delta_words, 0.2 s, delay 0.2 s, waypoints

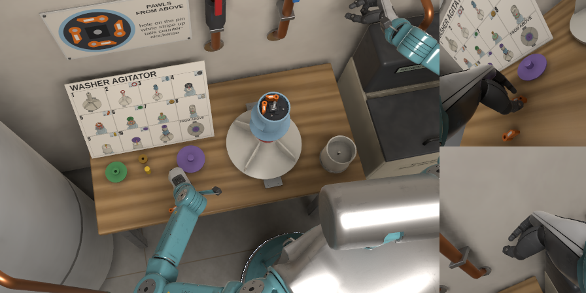R 356 1090 752, -75 57 33, 40 0 92, 7, tips 15 31 124, 15 62 126, 7 44 74. L -119 1500 376, 0 100 0, 53 0 -85, 11, tips 15 -28 124, 16 -65 125, 6 -44 75. Base. Camera 1541, 0 95 32, 100 0 0

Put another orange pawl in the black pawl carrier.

R right 0 ccw 1 close 1t500500500i501500500m500500499 L right 1 down 16 near 1 tipaway 0 open 1t500500500i500500500m500500500 B500500500
